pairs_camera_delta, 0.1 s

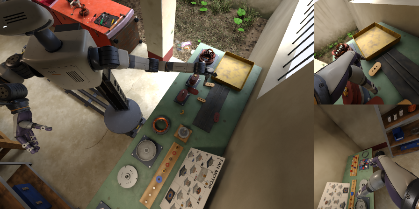R -486 148 600, 79 58 19, -60 80 5, 96, tips 15 -12 123, 21 106 124, 4 106 125, -13 107 122, -28 104 102. L 396 -195 1108, 23 54 81, -65 71 -29, 71, tips 15 12 123, 15 -105 124, 6 -43 74, -10 -40 66, -21 -39 60. Base. Camera 1082, -5 -38 -92

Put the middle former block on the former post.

R: position x=+0 y=+0 z=+0 | L: position x=+20 y=-2 z=+18 rotation rx=-0.5 ry=-4.5 rz=-9.5 thumb thumb_x=+0 thumb_y=+0 thumb_z=+0 index index_x=+0 index_y=+0 index_z=+0 middle middle_x=+0 middle_y=+0 middle_z=+0 ring ring_x=+0 ring_y=+0 ring_z=+0 little little_x=+1 little_y=+0 little_z=-1 | base forward=+0 left=+0 turn_left=+0.0
